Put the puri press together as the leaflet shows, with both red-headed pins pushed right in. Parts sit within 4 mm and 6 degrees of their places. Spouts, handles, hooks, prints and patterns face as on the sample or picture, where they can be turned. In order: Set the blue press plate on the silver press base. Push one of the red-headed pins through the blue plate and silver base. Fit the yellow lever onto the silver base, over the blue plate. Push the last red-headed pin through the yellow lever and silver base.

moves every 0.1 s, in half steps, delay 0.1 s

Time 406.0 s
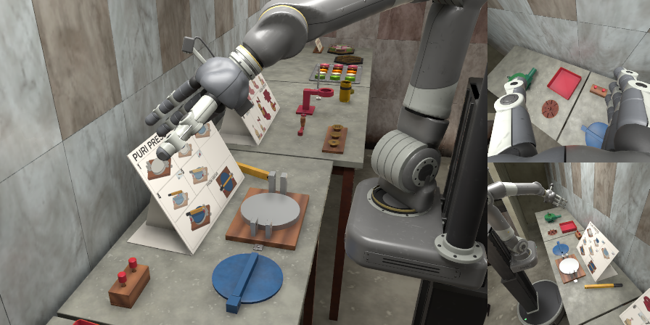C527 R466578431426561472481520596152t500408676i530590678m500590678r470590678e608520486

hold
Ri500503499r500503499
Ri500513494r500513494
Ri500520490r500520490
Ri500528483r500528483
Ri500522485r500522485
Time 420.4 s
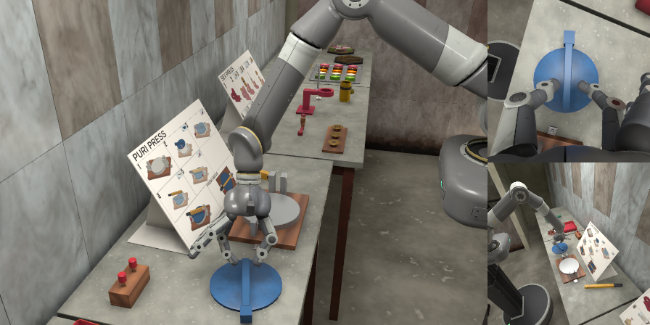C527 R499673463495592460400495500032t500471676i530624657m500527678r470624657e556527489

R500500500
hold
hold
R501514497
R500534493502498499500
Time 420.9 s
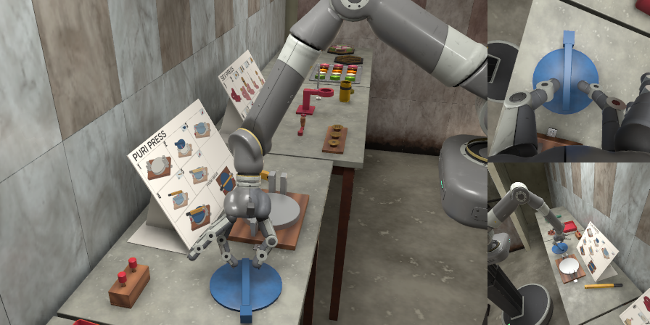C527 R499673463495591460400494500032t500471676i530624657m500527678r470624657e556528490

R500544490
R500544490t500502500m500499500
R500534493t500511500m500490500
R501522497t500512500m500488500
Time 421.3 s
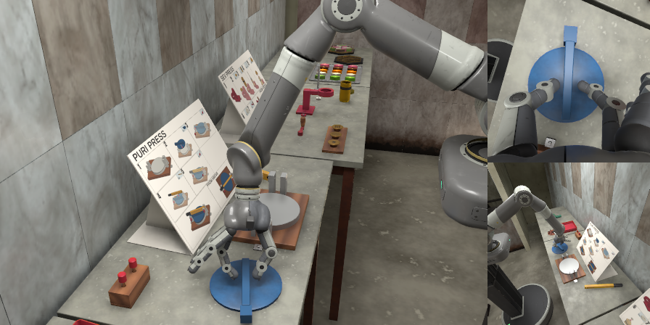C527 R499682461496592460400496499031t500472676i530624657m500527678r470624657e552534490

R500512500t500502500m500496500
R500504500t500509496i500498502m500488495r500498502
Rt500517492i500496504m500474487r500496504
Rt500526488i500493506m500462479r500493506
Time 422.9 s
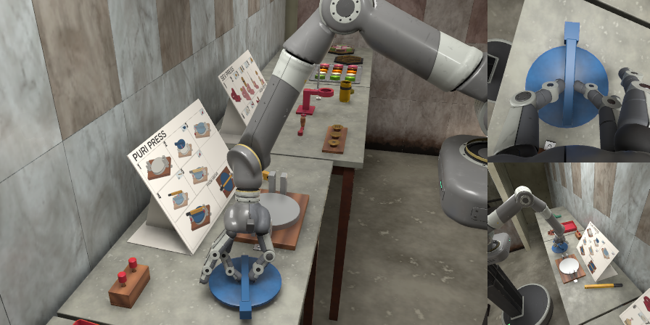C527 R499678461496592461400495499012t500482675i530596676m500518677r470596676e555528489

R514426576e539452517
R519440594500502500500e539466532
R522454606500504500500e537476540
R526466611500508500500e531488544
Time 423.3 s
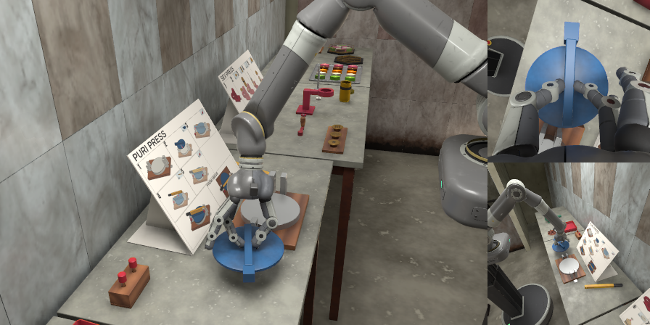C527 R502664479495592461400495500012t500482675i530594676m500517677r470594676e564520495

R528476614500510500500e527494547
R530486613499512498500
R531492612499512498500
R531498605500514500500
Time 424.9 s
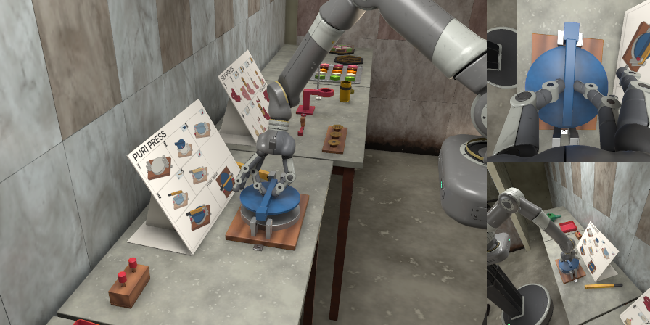C527 R517666532486592463403495526012t500482675i530594676m500517677r470594676e575525519

hold
R503492501
R503492501
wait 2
R503498501503502501500
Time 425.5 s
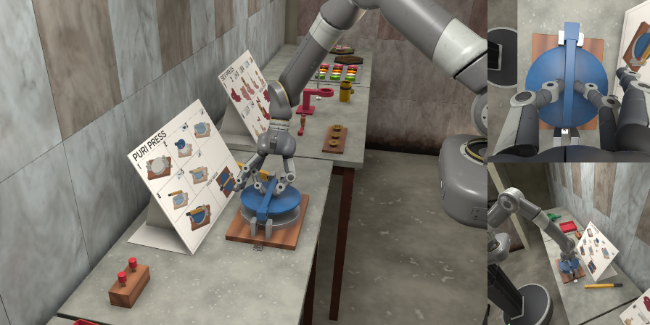C527 R518666532486592463403495526012t500482675i530594676m500517677r470594676e575525519

R503500501
R502504499
R500512500
R500520500
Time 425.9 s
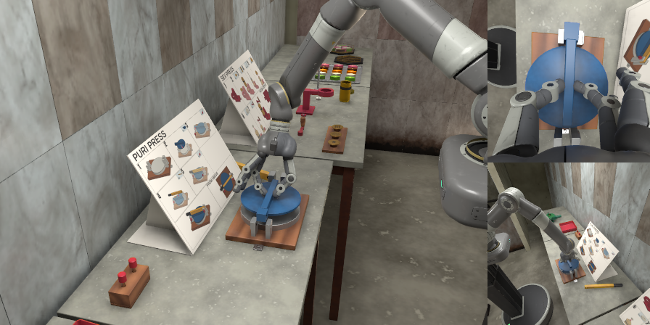C527 R518668532485592464404495527012t500482675i530594676m500517677r470594676e574526519

R500522500
R503518501
R503514501
R501506502503500501500
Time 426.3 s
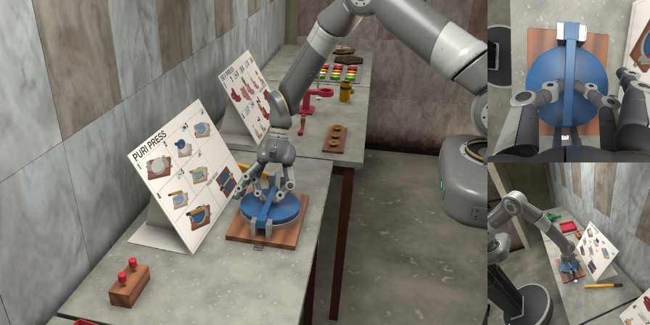C527 R518674532485592464404495527012t500482675i530594676m500517677r470594676e573530521

R501500502
hold
hold
hold
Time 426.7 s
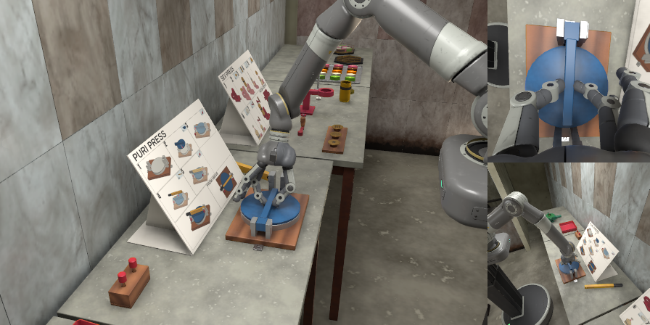C527 R518675533485592465404495526012t500482675i530594676m500517677r470594676e573530521

R500500500t500519491m500469484
R500498500t500507498m500489496
R503496501t500499500m500501500
Rt500498500m500502500
Rt500497500m500502500
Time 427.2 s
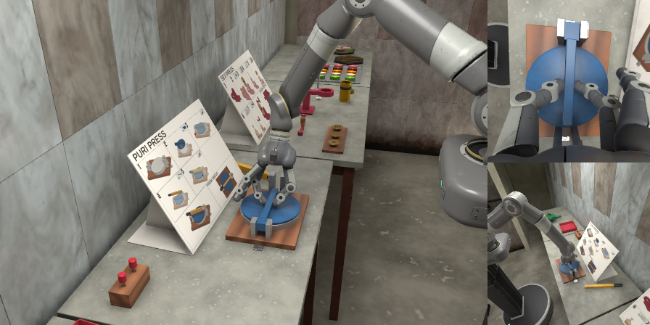C527 R518675533485592465404495526017t500480675i530594676m500520678r470594676e573530521

hold
R500496500t500497500m500502500
R500482500t500493500i500514493m500505500r500514493
R497466495i500517491m500505500r500517491
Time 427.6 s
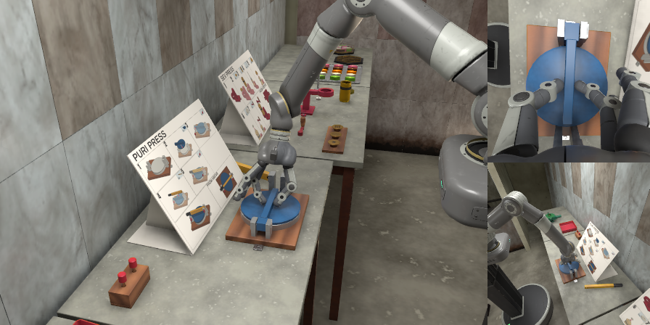C527 R518673533485592465404495526022t500477675i530596675m500523678r470596675e574529520

R485458471500494500500i500517490m500504500r500517490
R467460445503486501500t500497500i500516489r500516489
R448470424510472500500i500514490r500514490
R436476415514460503500i500510492m500501500r500510492e459486426
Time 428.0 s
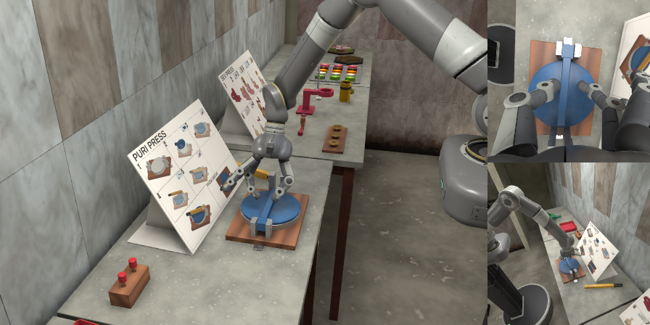C527 R511664522488594467401493515031t500472675i530619662m500526678r470619662e571523512

R431480411517454503500i500506495r500506495e455492421
R428480414519454504500
R423480413522456504500
R418482413523458506500
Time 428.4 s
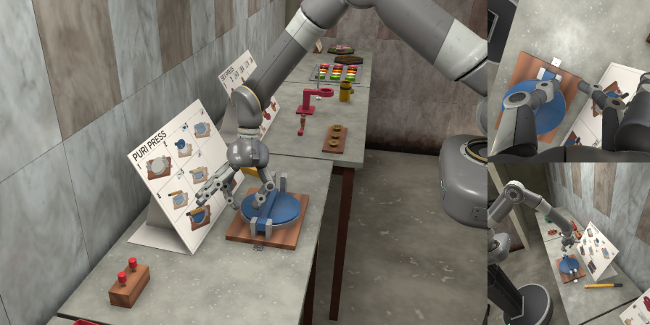C527 R495660503496597478403491479032t500471675i530625657m500527678r470625657e562521494

R414482414525462507500
R412482415526466509500
R408482416527470511500
R405482420526474513500
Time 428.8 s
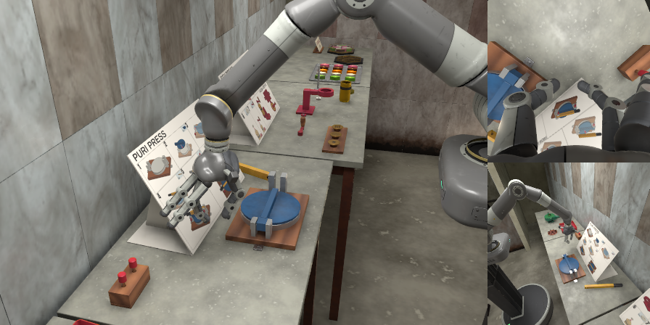C527 R475656485494600496413492452032t500471675i530625657m500527678r470625657e555524474

R402484422527478515500
R401486427529482517500
R403492433530486518500
R406498441528490519500
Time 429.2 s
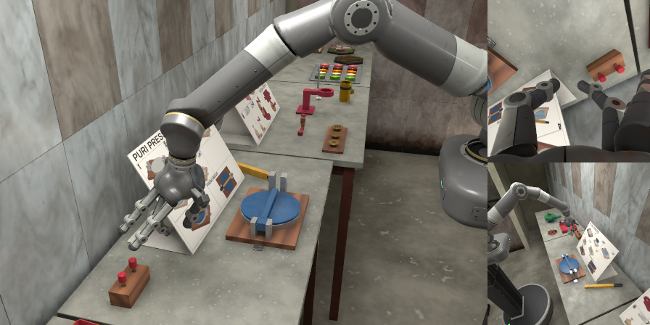C527 R453653469482597515421495438032t500471675i530625657m500527678r470625657e549533454

R415506454523494518500
R430516468520496518500
R447526483516498516500
R463530492514500513500
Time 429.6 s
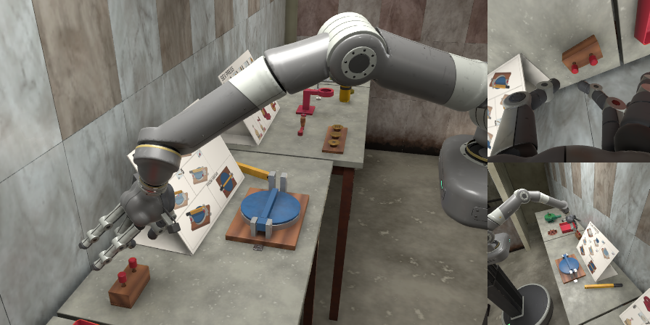C527 R437656460470591529424495435032t500471675i530625657m500527678r470625657e545547442

R478526500510500510500
R492520506505500507500
R499510506502500503500
hold
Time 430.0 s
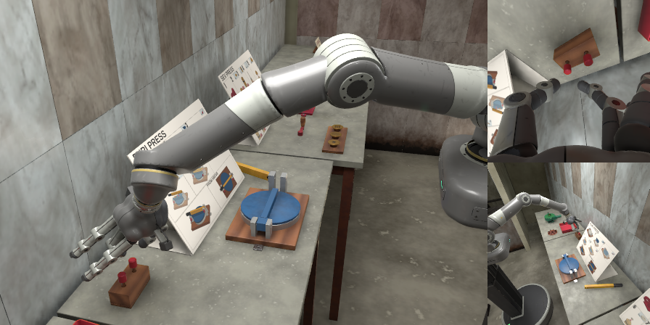C527 R434660460466588533424495435032t500471675i530625657m500527678r470625657e544552438

hold
hold
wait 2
R499500503
hold
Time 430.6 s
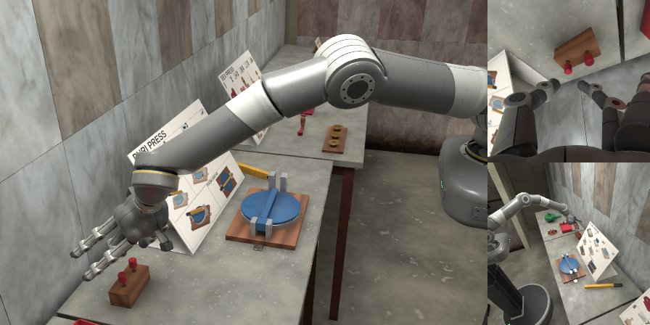C527 R434660461466588533424495435032t500471675i530625657m500527678r470625657e544552438

hold
R500500500
hold
R498510501
R493530505
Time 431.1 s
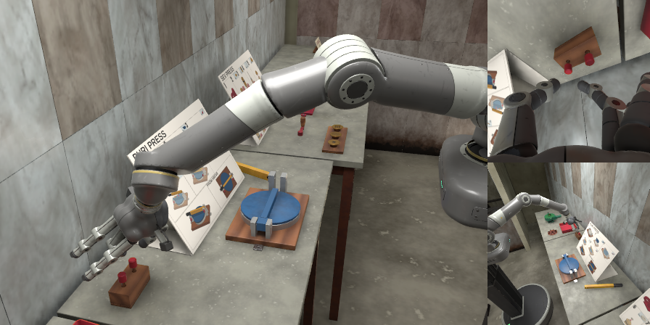C527 R434661461466588533424495435032t500471675i530625657m500527678r470625657e544553439

R491544508
R491546508
R493536507t500507500m500492500
R496524505t500511500m500488500
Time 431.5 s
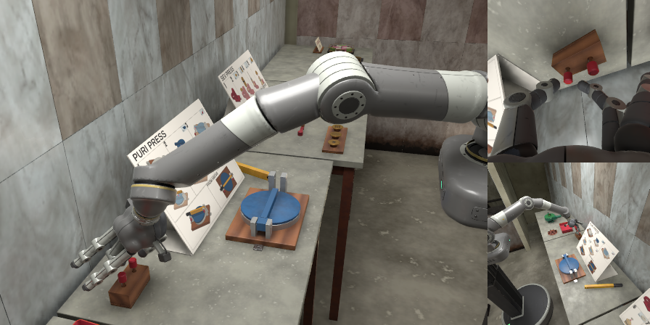C527 R432670463466588533424495435030t500472675i530625657m500526678r470625657e541561440

R498512504t500511500m500489500
R498504501t500506499i500498502m500490497r500498502
Rt500515494i500494505m500476489r500494505
Rt500524489i500493506m500463479r500493506
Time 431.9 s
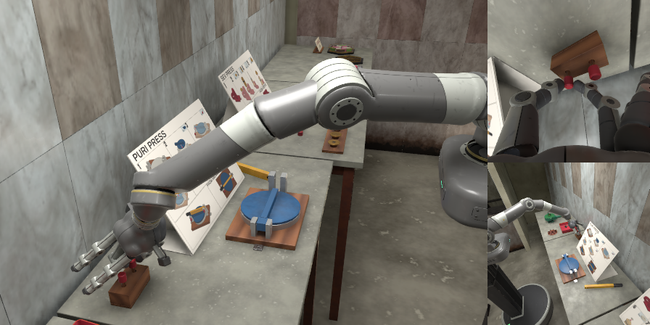C527 R431672463466588533424495435013t500480675i530623659m500517678r470623659e541563441

Rt500525488i500493506m500463479r500493506
Rt500526488i500492506m500462479r500492506
Rt500525488i500492506r500492506
Ri500492506m500461478r500492506
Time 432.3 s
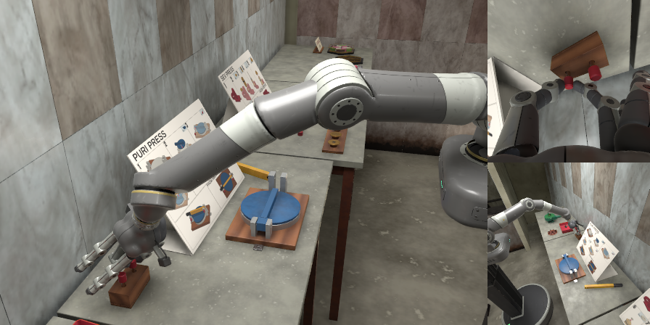C527 R431672463466588533424495435011t500482675i530613666m500516677r470613666e541563441

Ri500492505r500492505
hold
Ri500497502m500462479r500497502
Ri500496502r500496502
hold
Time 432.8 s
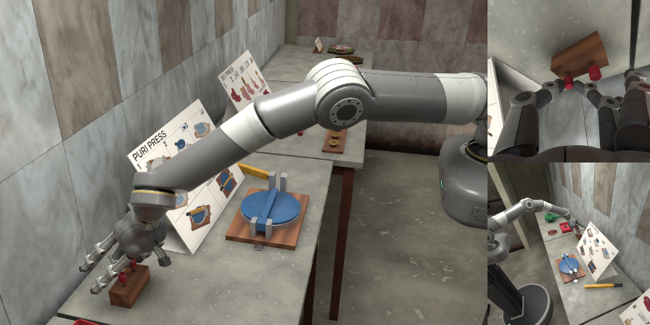C527 R431672463466588533424495435011t500482675i530606672m500516677r470606672e541563441

hold
R501498497i500497502r500497502
Ri500496502r500496502
R500500500
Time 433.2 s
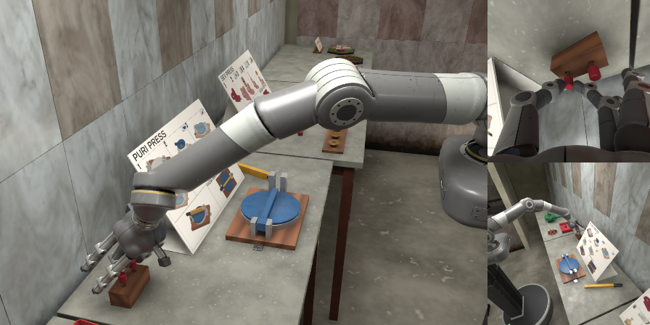C527 R431672463466588533424495435011t500482675i530601674m500516677r470601674e541563440

Ri500499500r500499500
Ri500499500r500499500
hold
R500496500i500497501r500497501
R500482500
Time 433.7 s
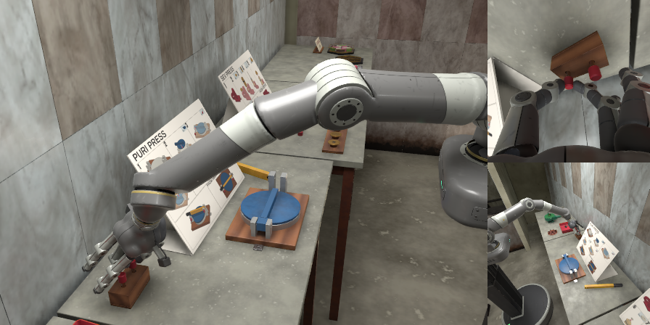C527 R431672463466588533424495435011t500482675i530597675m500516677r470597675e541563440

R501464502
R506450501
R511446502498500501500
R536466509496506505500
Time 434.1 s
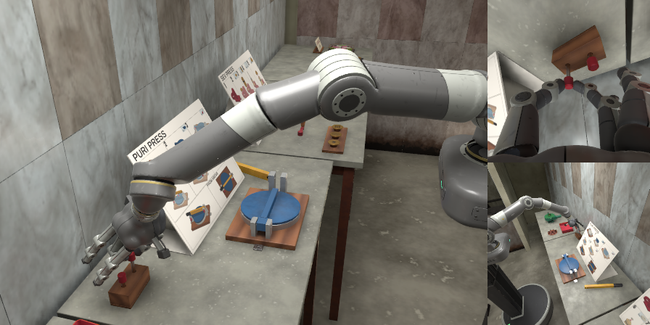C527 R432664463465588533425494435011t500482675i530595676m500516677r470595676e543554440

R562488516491512508500
R574502519484518516500
R575508521479526522500
R576512523477532526500
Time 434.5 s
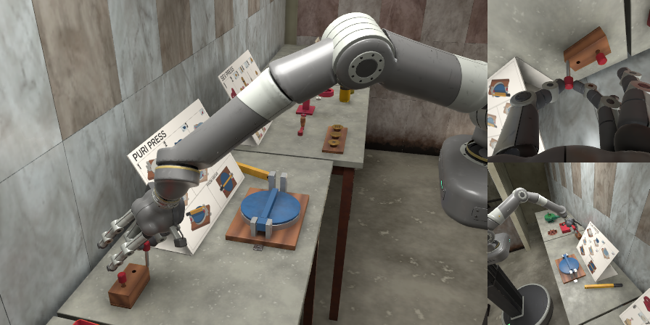C527 R445661466460587529419481444011t500482675i530595676m500516677r470595676e550538437

R575512521475534527500
R575512521472534527500
R575514524473532528500
R573514525475532527500
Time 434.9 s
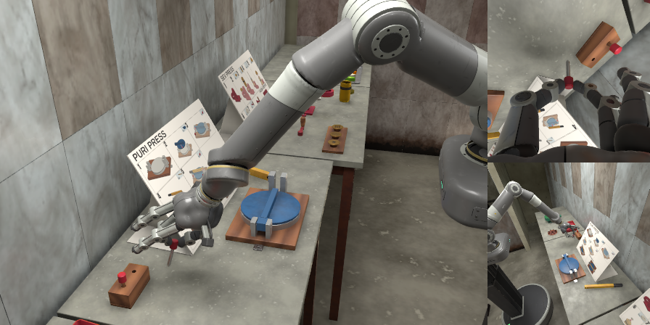C527 R461664471448582523415454473011t500482675i530595676m500516677r470595676e556529434

R574514522475534527500e506482513
R572514520473534528500e501486526
R573514525473532528500e496494529
R573514525475532527500
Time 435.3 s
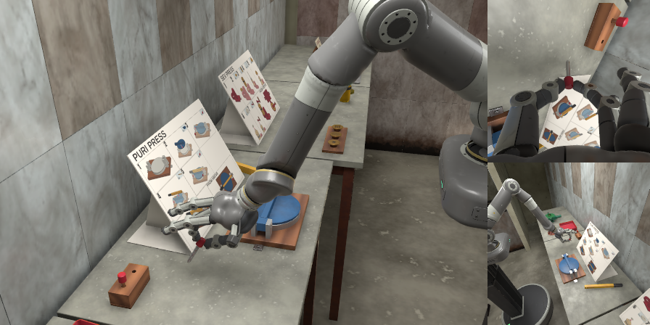C527 R478667476437574523425434506011t500482675i530595676m500516677r470595676e557526438

R575514524475532527500
R575514524473532528500
R573514525473532528500
R573514525473532528500
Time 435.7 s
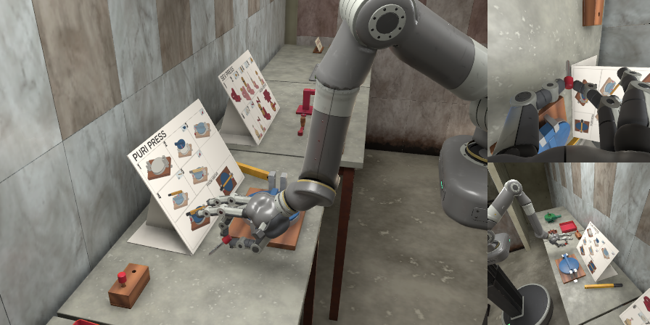C527 R494669482428564526446424537011t500482675i530595676m500516677r470595676e553529445

R574514522475530527500
R572514523475530527500
R571516526473532528500
R573516528473532528500
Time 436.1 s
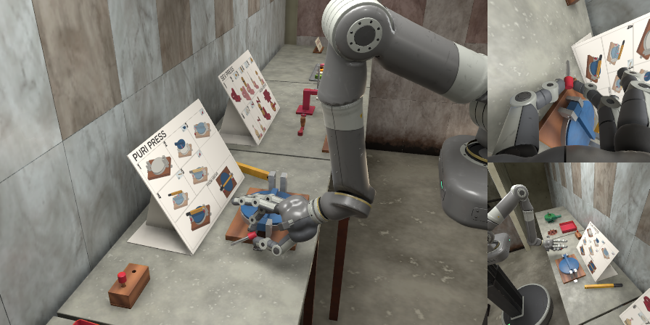C527 R511672487423554533475426562011t500482675i530595676m500516677r470595676e546540453

R571514526475530527500
R567514527477528526500
R561516526480526524500
R552514522480524521500
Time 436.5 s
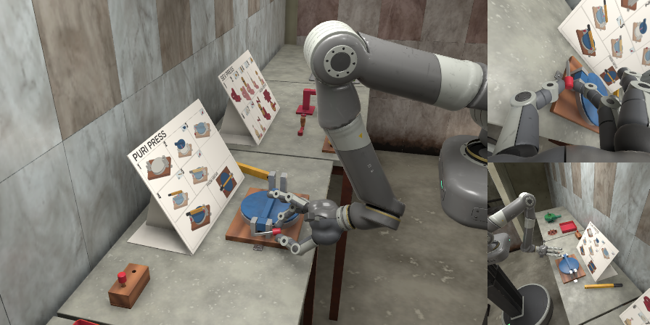C527 R527674493421546541505437578011t500482675i530595676m500516677r470595676e540555461

R544512521484520519500
R535512519487516514500
R527512515491512511500
R515512511491510508500
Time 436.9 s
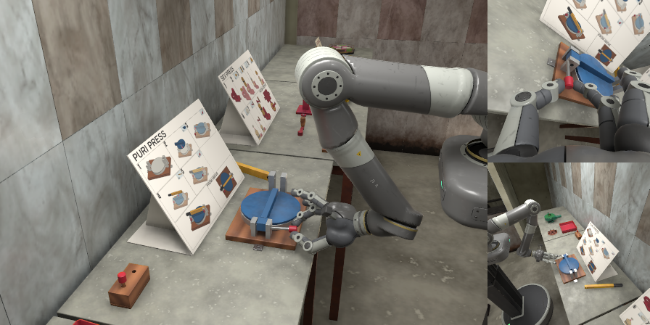C527 R536677498422541548523449583011t500482675i530595676m500516677r470595676e538565464

R506510508495506506500
R499506506498504504500
R499504503
hold
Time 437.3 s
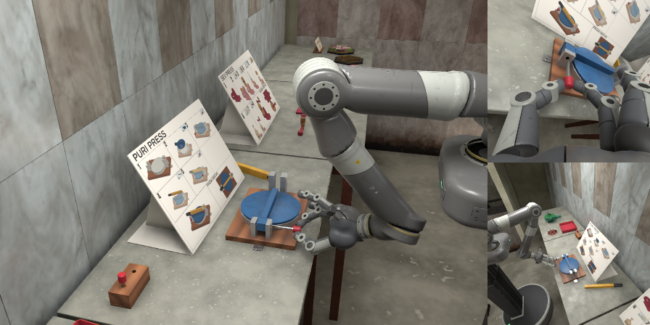C527 R537679499423540550529453583011t500482675i530595676m500516677r470595676e538568465

hold
R498498501
R496498501
R491500501
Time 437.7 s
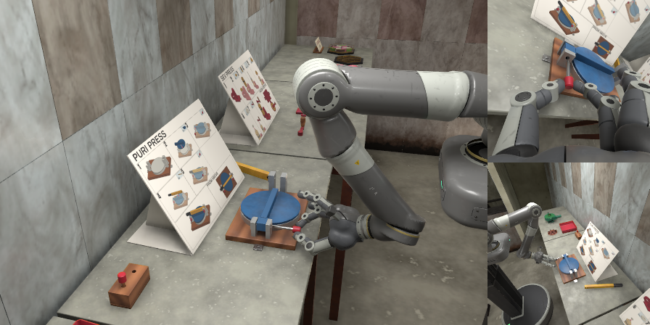C527 R537679500423540550529453583011t500482675i530595676m500516677r470595676e538567465

R483500504
R477500506
R471500508
R462500509
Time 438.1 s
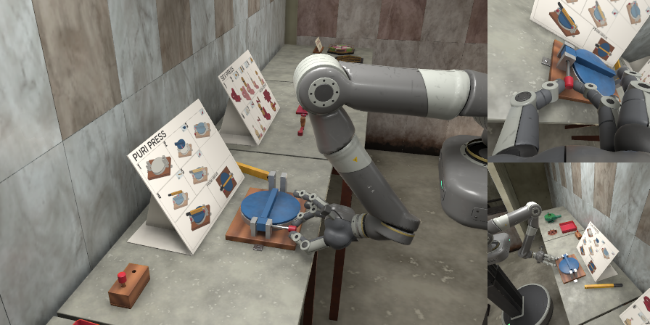C527 R534679500423540550529452583011t500482675i530595676m500517677r470595676e538565466

R453500513
R449500514t500525488i500499500m500460478r500499500
R453500513
R462500509
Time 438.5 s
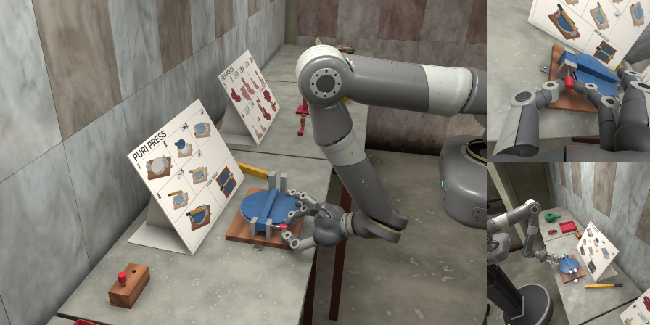C527 R526679502423540550529452583011t500482674i530595676m500517677r470595676e539560468

R471500508
R477500506
R483500504
hold
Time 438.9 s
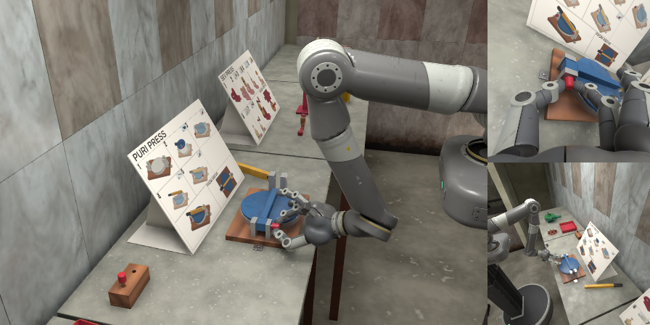C527 R523679503423540550529452583011t500482674i530594676m500517677r470594676e539559468

R488500504
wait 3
R494498502t500513495m500478491
R497498502t500501500m500499500
Rt500499500m500501500
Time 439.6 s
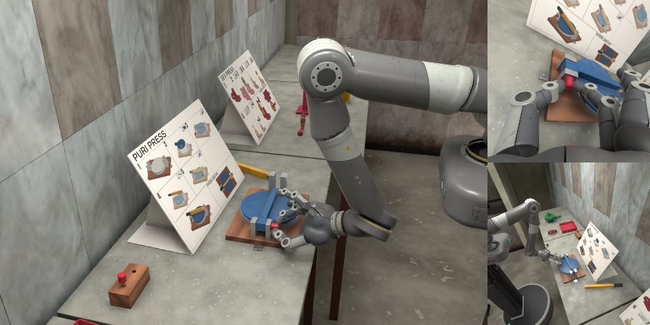C527 R523679503423540550529453583012t500482675i530594676m500517677r470594676e539559468

R497500502t500498500m500502500
Rt500498500m500502500
Ri500502499r500502499
R502498499t500497500m500503500
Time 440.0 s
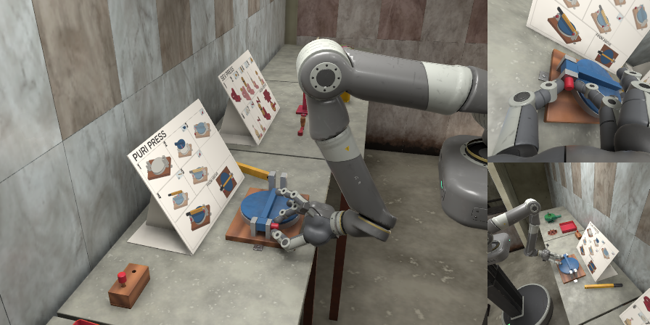C527 R522679504423540550529453583018t500479675i530595676m500520678r470595676e539559468

R510486493t500492500i500514493m500506500r500514493
R518472487t500492500i500517491m500506500r500517491
R522452492500504500500t500495500i500520488r500520488
R520438508501508497500i500517488r500517488
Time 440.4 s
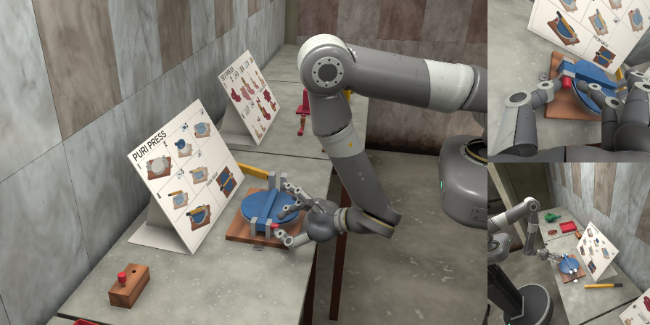C527 R525672502424540551530452583031t500472675i530611667m500526678r470611667e541553467

R502444545502516492500i500512491r500512491
R480458580502524489500i500508494m500501500r500508494
R467474596500526486500
R461484602497528485500
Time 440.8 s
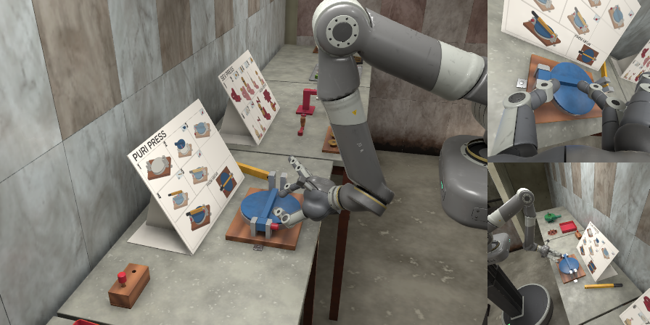C527 R523663517436545562538449577032t500471675i530624657m500527678r470624657e548535474

R461492605494528485500t500499501
R462496607491524484500i500502498r500502498
R464500610486522487500i500502498r500502498
R465502612483520490500
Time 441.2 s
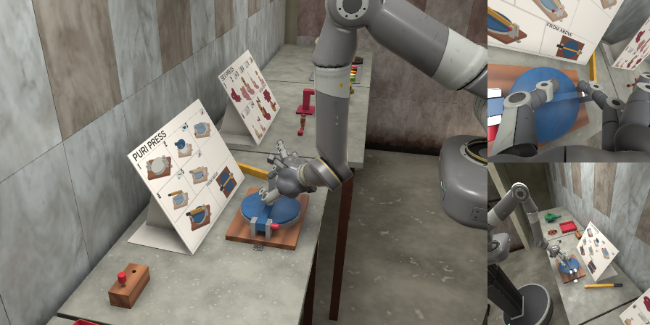C527 R514662541454555569548449572033t500470676i530623659m500527678r470623659e555526484

R467506610480518489500
R473506611477516492500i500503497r500503497
R476508609474512494500
R480510609472510495500
